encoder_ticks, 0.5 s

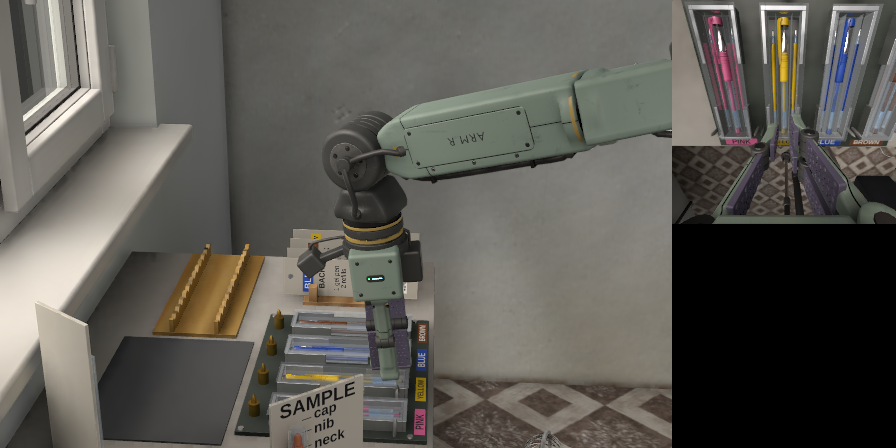R joints -92 101 107 108 81 77 -24, 559 307 37, -12 -2 -99, 21 -98 0, 14. Torso joints 576. Base. Camera 314 1298 633, 27 -88 -39, -96 -30 0
1002,3197,3262,3273,2972,2929,1770,14,576,0,0,2048

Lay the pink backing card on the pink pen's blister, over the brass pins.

1001,3241,3217,3296,2934,2956,1749,14,576,0,0,2048
